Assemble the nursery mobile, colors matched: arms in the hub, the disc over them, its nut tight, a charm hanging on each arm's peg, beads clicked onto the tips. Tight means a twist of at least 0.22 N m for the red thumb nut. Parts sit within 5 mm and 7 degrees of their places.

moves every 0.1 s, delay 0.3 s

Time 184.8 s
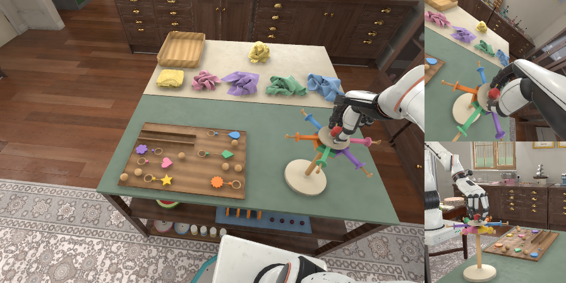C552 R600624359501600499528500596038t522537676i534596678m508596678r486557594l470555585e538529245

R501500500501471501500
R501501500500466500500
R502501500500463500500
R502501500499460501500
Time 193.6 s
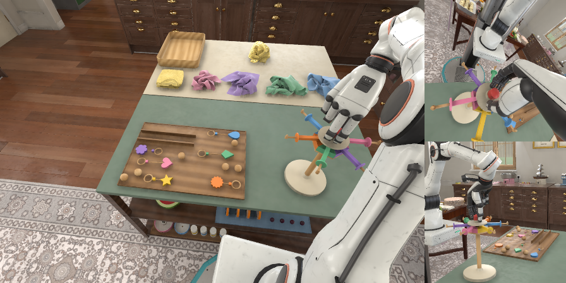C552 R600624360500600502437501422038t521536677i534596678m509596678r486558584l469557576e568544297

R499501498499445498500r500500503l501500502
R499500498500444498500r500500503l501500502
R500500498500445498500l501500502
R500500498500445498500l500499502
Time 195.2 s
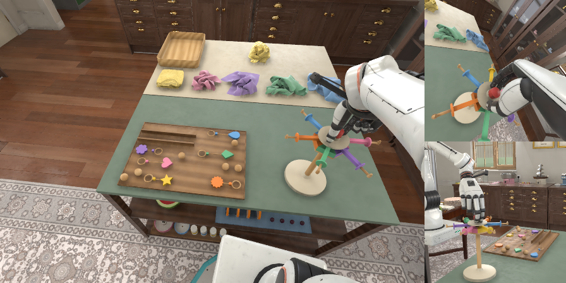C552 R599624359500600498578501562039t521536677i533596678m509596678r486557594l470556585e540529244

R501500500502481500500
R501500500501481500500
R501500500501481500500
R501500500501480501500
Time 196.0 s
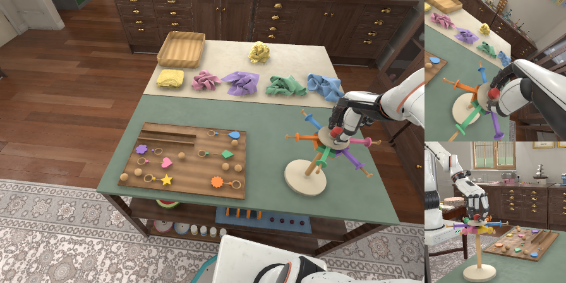C552 R600624359501600500528500596039t521536677i533596678m509596678r486557594l470556585e538529245

R501501500500477501500
R501501500500483501500
R501501500500492501500
hold
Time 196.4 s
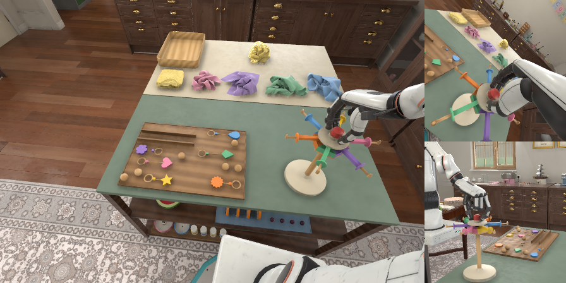C552 R600624359501600501488500599039t521536677i533596678m509596678r486557594l470556585e542528252

hold
Rt500502500i500498500m500499500
Rt500505500i500494500m500496500
Rt500505500m500496500
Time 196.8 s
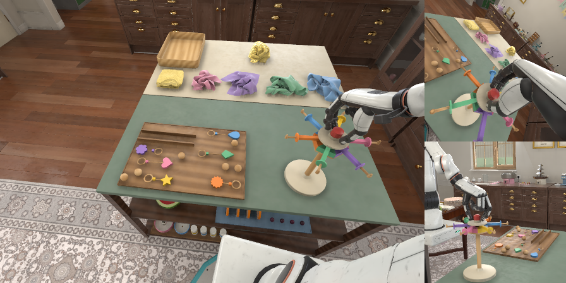C552 R600624359500600500477500597039t521536677i533596678m509596678r486557594l470556585e546528256

Rt500505500i500495500m500496500
Rt500501500i500499500m499500500
Rt500508498i500496499m500497499r500500498l500500498
Rt501512496i499494498m500496498r500500496l501500496
Rt500508498i499496499m500497499r500500496
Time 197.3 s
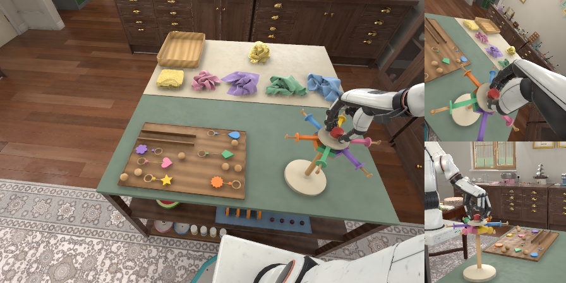C552 R600624359500600500477500597028t522541677i533590678m509592678r486557594l470556585e546528256

Rt501509498i499495499m500496499r500500496l501501496
Rt501512497i499493498m500495499r500500496l501501496
Rt501514497r500500496
Rt501513497r500501496l500501497
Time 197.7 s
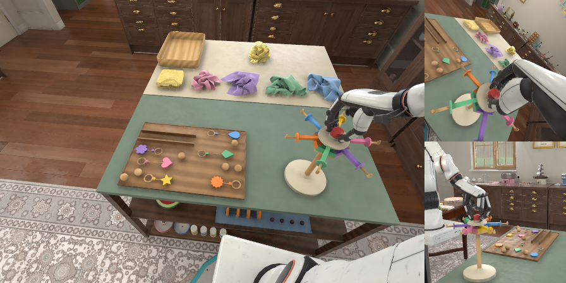C552 R600624359500600500477500597026t522543676i533589678m509590677r486557590l470556581e546528256

R499500499r500501496l500501497
Rt501511498i500494499r499501496l500501497
Rt501510498i500495499m500497499r499501497l500501497
R500501500500501500500t501509498r499502498
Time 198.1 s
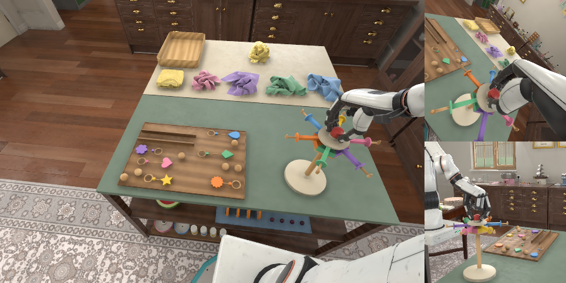C552 R600624359500600500477500597025t522543676i533588678m509590677r486558584l470557576e546528256

R499502500500509500500t501507498i499497499m500498499r500502498l500501499
R499502499500520500500t501506498r500502499
R499502499500525500500i499498499
R499503499500524500500t502507498i499497499
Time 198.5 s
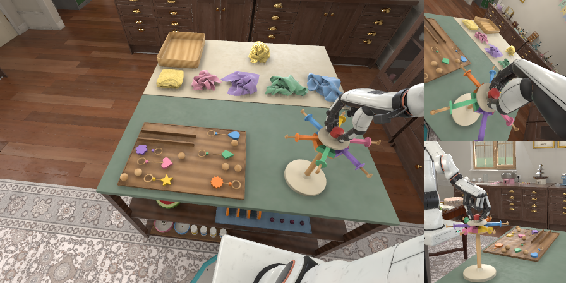C552 R600624359500600500480500598025t521543677i534588678m509590677r486559581l469559573e545528255

R499503499500524500500t502511498i499495499m499495499
R500503499500523500500t502515496i499493498m499493498
R500503498500521499500t502515496
R500503499499519499500t502514496r499501499
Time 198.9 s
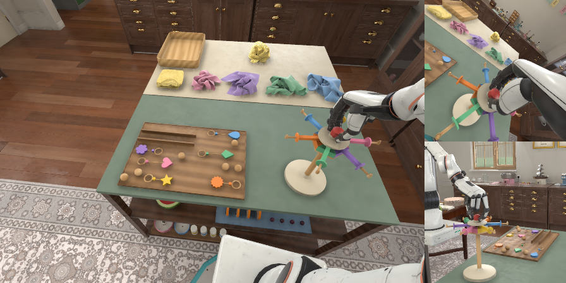C552 R600624359499600500515500599025t521543676i533588678m509591677r486560580l469559573e540528249

R500503499499519499500t502512497i499494498m500494498
R500504499499519500500t502511497
R499504499499519500500
R500504499499520500500
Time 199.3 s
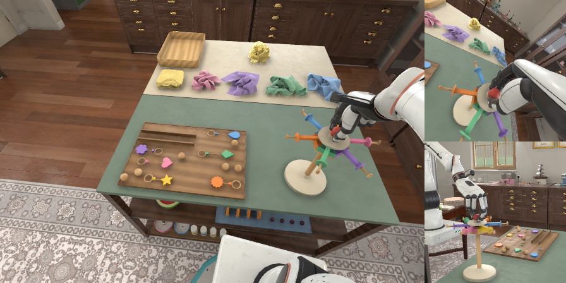C552 R600624359500600501545500589024t521544676i534588678m508590677r485561580l469559573e537529244

R500504498499522499500
R500504498499523499500
R500504499499524500500
R500504499498529500500
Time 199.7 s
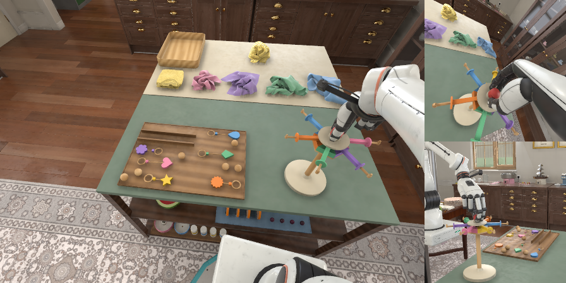C552 R600624359499600501569500572024t521544676i534588678m509590677r485561580l469559572e538529242

R500504499498537500500t502512497m500493497
R500504499498542501500
R500504499498545501500
R500504499498546501500
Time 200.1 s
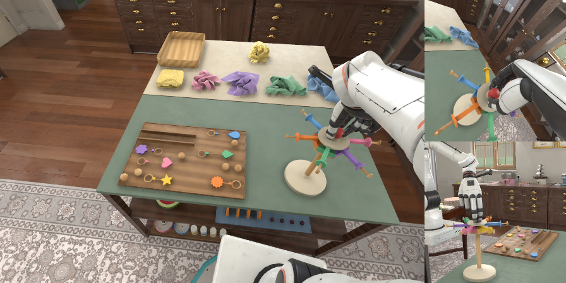C552 R600624360500600502593499538024t522544676i534588678m509590677r485561580l469559572e541529246

R499504499498538501500t501513497i498493499
R499504499498528501500
R499504499498516501500
Rt505512497i499495498
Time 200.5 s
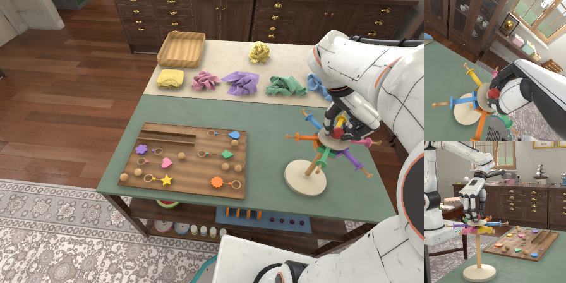C552 R600624360501600502598500480024t522544676i534588678m509590677r485561580l469559572e545529263

Rt505511497i499496498m500494498
Rt505509498i499497499
Rt504507499m500495499
R499503498499500501500t501502500i500499500m500498500
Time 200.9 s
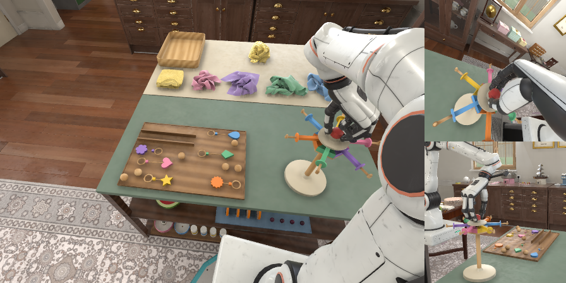C552 R600624360501600502589500455024t520544676i534587678m509591677r485561580l469559572e547530272

Rt499500500i499500500m499500500
R499503497499499501500t499499500i500501500m500501500
R499502497499498501500t499498500i500502500m500502500
R499502498500491500500t500497500i500502500m500502500
R499502498500485500500t500495500i500506500m500505500r500499502l500499502
R499501498500488500500t501495500i499507500m500503500r500500505l500500504
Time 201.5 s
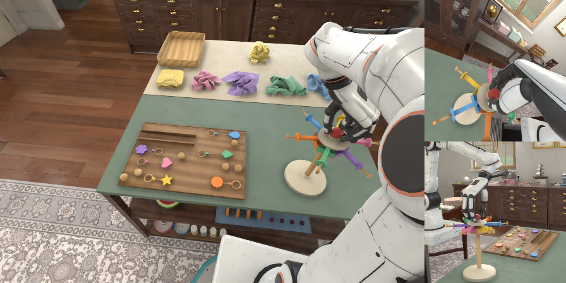C552 R600624360501600501590500456027t520542677i534589678m509592678r485561580l469559572e547530272

Ri499506500r500498505l500499505
Ri500502500r501496506l502496505
Ri500499500r501497506l502497505
Rr500498505l501499505
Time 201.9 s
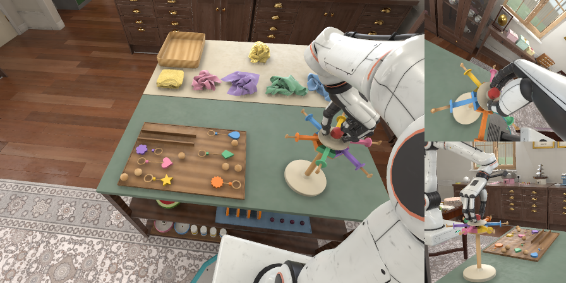C552 R599624360501600500596500471038t520537677i534597678m509597678r485560584l468559576e546529267

Rl500501504
R501501499r500500503l500500503
R502501499
Rr500501502
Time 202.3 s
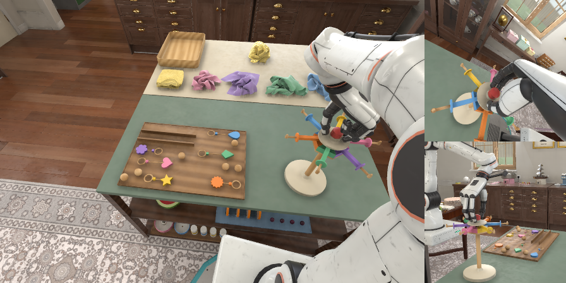C552 R599624360501600500596500471039t521536677i534597678m509597678r486556591l470556582e546529267

hold
hold
Rt501506500i500495500m500495500
R501501499t501511500i500489500m500489500
Rt500512500i500488500m500488500
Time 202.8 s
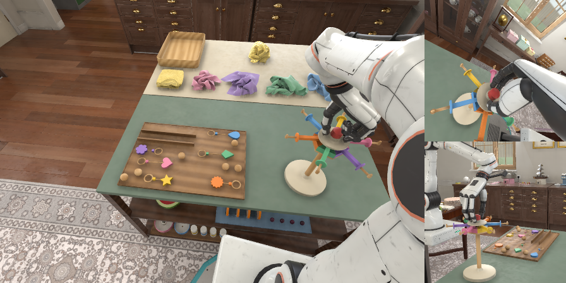C552 R600624360501600500596500471039t521536677i534596678m509597678r486557594l470555585e546529267

R502501499t500503499i500499499m500500499
Rt502517494i498495497m500496496r500501497l501500497
Rt503531488i498490495m499490494r500500496l501501496
Rt504536486i498486495m499486494r500500496
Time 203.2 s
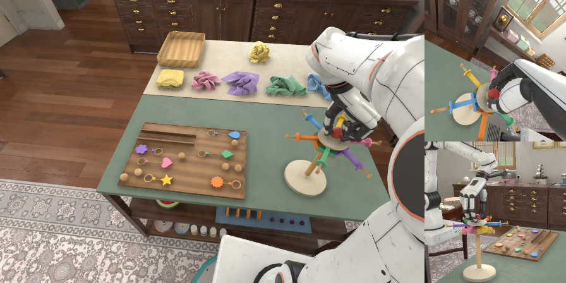C552 R600624360501600500596499471026t521541678i534588679m509589679r486557594l470555585e546529267

Rt504536486i498484495m499484494r500500496l501501496
Rr500500496
R501501498500501501500r500501496l500501497
R501501498500505501500r500501496l500501497
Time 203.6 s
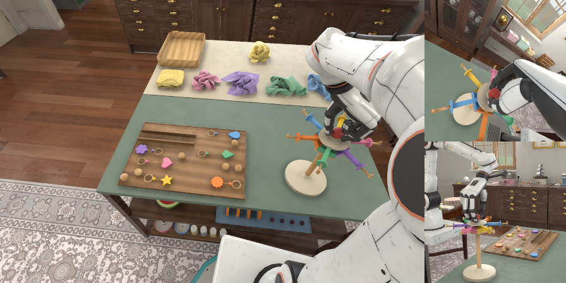C552 R600624360501600500596499471023t521544676i534588677m508590677r486557589l470556581e546529267

R501502499500509501500
R501503499500511501500t505536486m500484493r499501496l500501497
R501503498500512501500
R501504498500513501500
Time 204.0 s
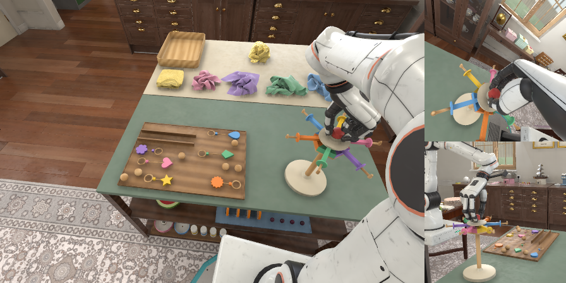C552 R600624360501600500594499467022t520544676i534587677m508589677r486558584l470558576e547530268

R501505498500513501500t508536486i497488496r500502498l500501498
R500505497499512501500
R500505497499512501500
R500506497500513501500t512536486r499501499
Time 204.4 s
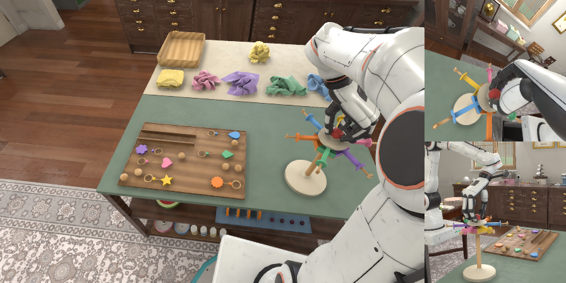C552 R600624360501600501587500451022t517545676i534585676m509590677r486559581l469559574e548531273

R500506497500513502500
R500505497499513502500
R499506498499513502500t515536486m499482492
R499505498500513501500
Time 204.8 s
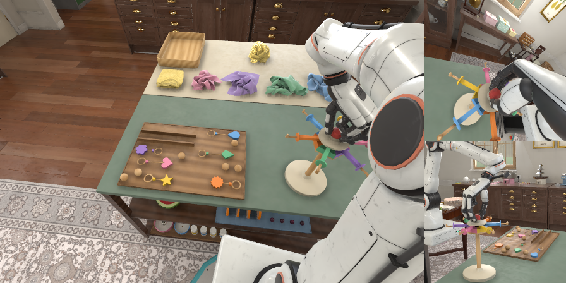C552 R601624360502600501577499437021t515545675i534585676m509590677r486560579l469560572e549532278

R499505497500513501500
R499505498500514501500t516536486r500501500
R499505498500514502500
R498505498500513502500
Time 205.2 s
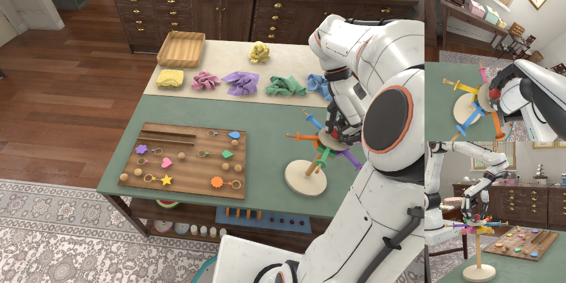C552 R601624360502600501565500424021t515545675i534585676m509590677r485561579l469560572e550534283

R498505498500513501500
R498505498500514501500t516536486i496488496
R499505499501514502500
R498505499501513502500
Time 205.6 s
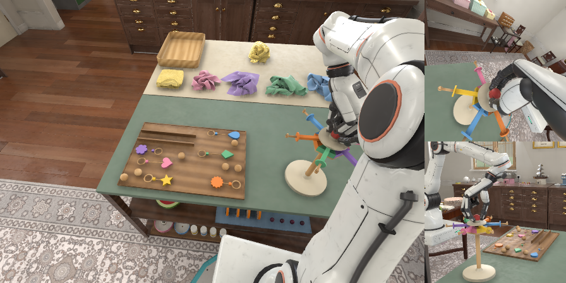C552 R601624360501600500551499414022t518545676i534585677m509591676r486561579l469560572e552536288

R498505499501513501500
R497506499501509501500
hold
hold
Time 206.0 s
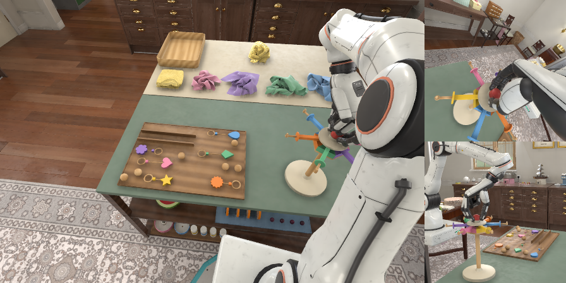C552 R601624360501600499536499407022t519545676i533586677m509592677r486561579l469560572e554538292

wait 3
Rt508518495i499493498m499489497
Rt499500500i500499500m500499500
Rt500499500i500501500m500501500
R498505499t501499500i499502500m500502500
Rt501498500i499502500m500502500
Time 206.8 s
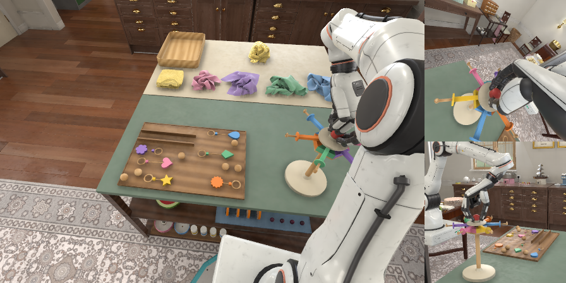C552 R601624360501600499532499405023t519545676i534586677m509592677r486561579l469560572e555539293

Rt501498500i499502500m500502500
Rt502490500i499509500m500508500r500497504l501498504
Ri499510501m501509501r501496505l500498504
Rt502493501i499509501m500506501r500498508l501497508
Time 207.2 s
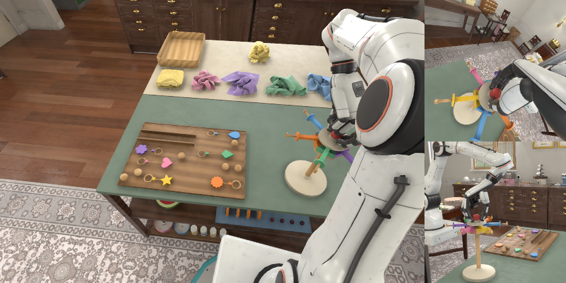C552 R601625360501600500531500405029t518542676i534590677m509595677r486561579l469560572e555539293

Ri500507501m500499501r500499505l500499505
R500495498t501500500i500506500r500500504l500500504
R500483498i501504500r500500503l501500502
R500474499t500501500i501498500m500498500r500500503l501500502
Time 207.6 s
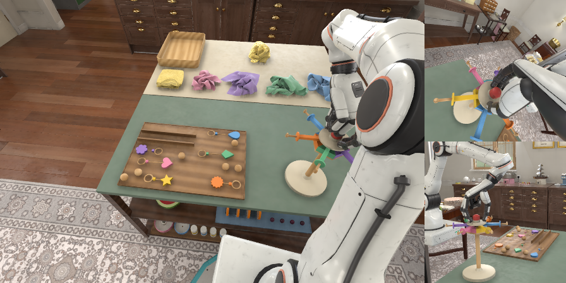C552 R601625360500600500530500405047t521533676i533599678m509604678r486558587l469556579e555539293

R500472499i500496500r500500503l501500502
R500480499i500496500r500500503l500500502
R500492499m500499500
R500500499l501499501
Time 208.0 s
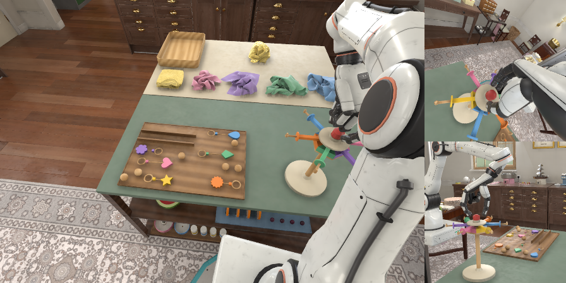C552 R601617360500600501530500405046t521534676i534602678m509600678r486557591l469556582e555538291

Rl501499501
hold
Rt500499500i500503501m500499499
Rt500488502i498515503m499487492
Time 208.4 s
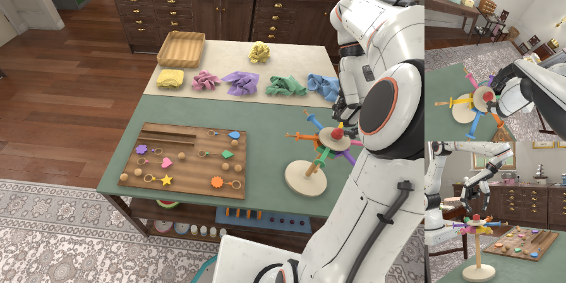C552 R601613360500600500530500405044t521534677i534599678m509599678r486557593l470556584e555538291

Rt500471503i495532503m498469469
Rt501464501i494539499m499469448
Rt500466496i492531495m503480444
Rt500479495i492515495m501495465
Rt500490497m501499485
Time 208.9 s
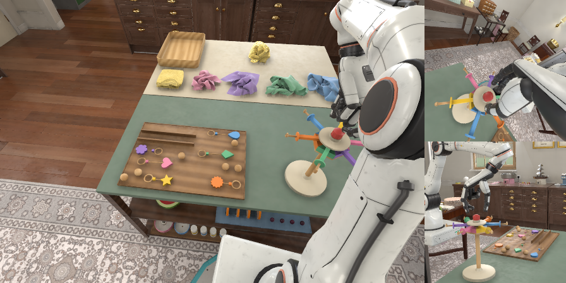C552 R601613360500600500530500405059t521519679i531618682m506581664r486557594l470555585e555538291

Rm500500495
Ri500504499
hold
hold
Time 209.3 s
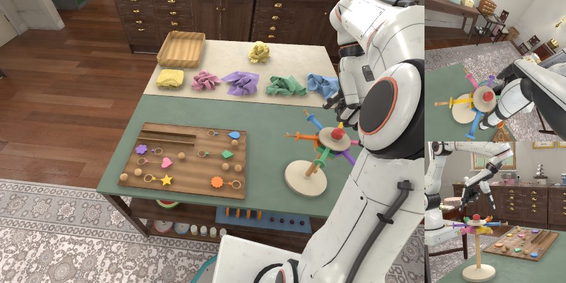C552 R601613360500600500530500405097t521485675i522644678m509562608r486557594l470555585e555538291

hold
hold
hold
hold
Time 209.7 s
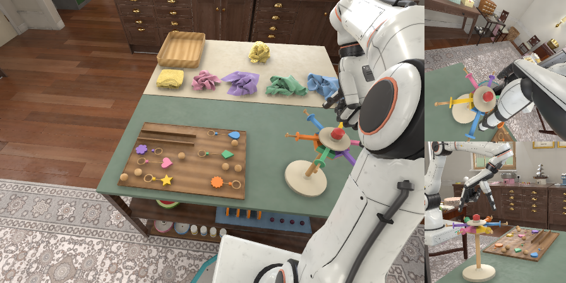C552 R601613360500600500530500405100t522484675i522648676m509562606r486557594l470555585e555538291

hold
R492490499500496500500t500510502i500490502
R481482501501492499500t500516502i500484502
R463488503501484498500t500515501i500485501
R448503506501477498500t500511500i500489500
R441513507501474498500t499510500i499489500
R442519506502474498500t500512500i500489500
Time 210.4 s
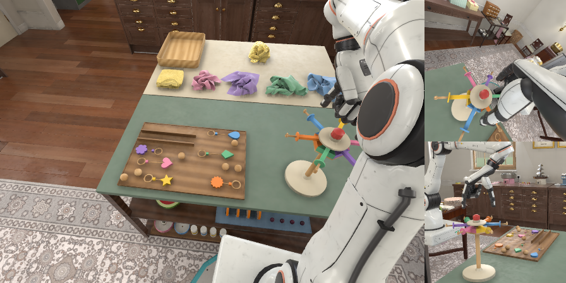C552 R595608361501600501538501408080t522497677i522634678m509562606r486557594l470555585e553536289

R443523506502473498500t500511500i500489500
R444524505502474499500t500509499i500489495
R445526505503474500500t500508498i500489488
R446527505503474500500t500509492i502488480
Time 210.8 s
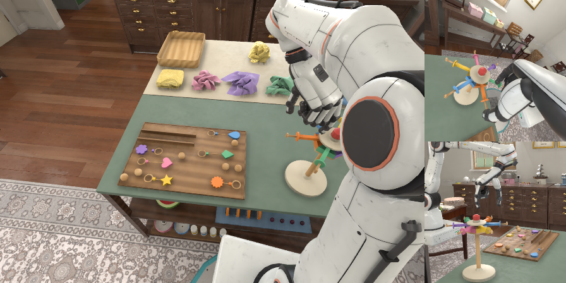C552 R570614365504600503571499430058t521512677i521620678m509562606r486557594l470555585e544533281

R446527505503474500500t501510484i502489484
R446527506503475500500i502490492
R447528505503474501500t500503490i501490498
R448529505503474502500t501507493i501495500
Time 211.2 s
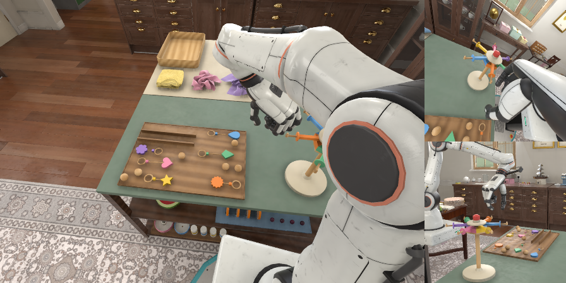C552 R546625368505600507593498463036t522525671i523602661m509562606r486557594l470555585e538531276

R448530505503474502500t502511495i501495500
R447530505504474502500t501510497
R447530505504473502500t501507499i500497500
R449529505503473502500t501502500
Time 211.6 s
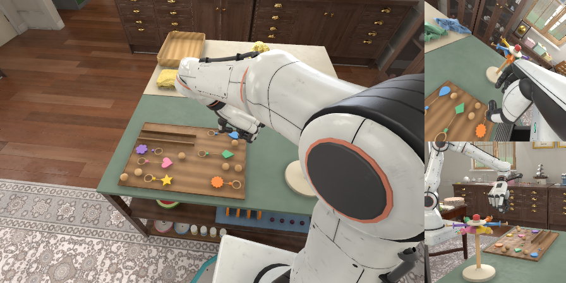C552 R522637372502599511600498501023t523533656i525593657m509562605r486557594l470555585e532532275

R448531506503473503500t501501500
R449531506503474503500t500502500
R450531506503474503500t499500499i500498499m500500499
R450531507503475504500t500503498i501495498m500500497r500500497l500500497
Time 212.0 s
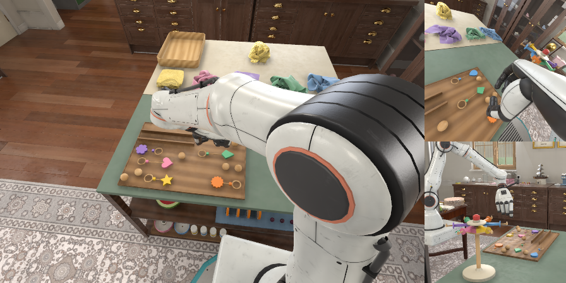C552 R498651375496599515591498541013t525542655i525590657m509562605r486557594l470555585e526533277

R450532508502475504500t500501500i500499500m500500501r499500500l501500500
R451533509502475504500t500501501m500500502r500500501l500500501
R452535510502477504500i499502501
R455535511502480504500
